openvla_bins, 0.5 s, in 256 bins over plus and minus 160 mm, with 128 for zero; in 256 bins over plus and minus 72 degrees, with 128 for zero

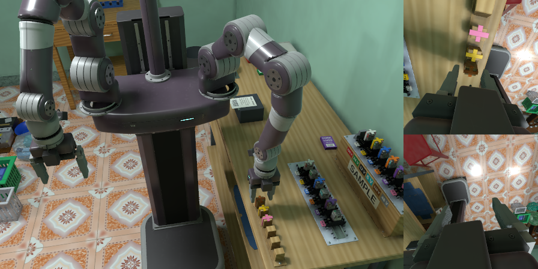R -364 107 912, 3 76 65, -99 13 -10, 94. L 202 211 1167, 3 76 65, -99 12 -10, 52. Base. Camera 985, -3 -76 -65

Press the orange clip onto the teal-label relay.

128 128 128 128 128 128 255 129 138 136 128 128 127 140 128 128 128
